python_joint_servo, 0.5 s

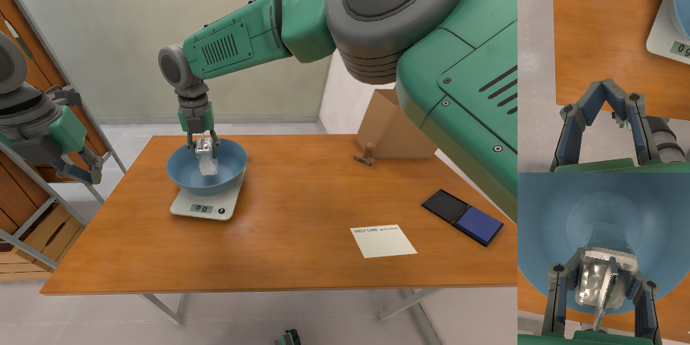R joints 118 -13 47 57 -37 -71 52, 569 55 118, 0 0 -100, -4 -100 0, 33. L joints 159 19 21 120 -41 -44 53, 441 252 180, 15 2 -99, 18 -98 1, 0. Torso joints 224. Base. Head -10 42. Camera 126 -12 435, 73 -13 -67, -17 -98 0
right.servo_j([2.065, -0.232, 0.816, 0.997, -0.648, -1.239, 0.907])
right.gripper.move(0.033)
left.servo_j([2.777, 0.328, 0.368, 2.098, -0.721, -0.771, 0.920])
left.gripper.move(0.000)
torso.move(0.224)
base.move(0.000, 0.000, 0.000)
head.move(-0.176, 0.734)

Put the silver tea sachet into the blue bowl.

right.servo_j([2.032, -0.237, 0.787, 1.022, -0.657, -1.181, 0.916])
right.gripper.move(0.032)
left.servo_j([2.778, 0.329, 0.369, 2.098, -0.717, -0.774, 0.918])
left.gripper.move(0.068)
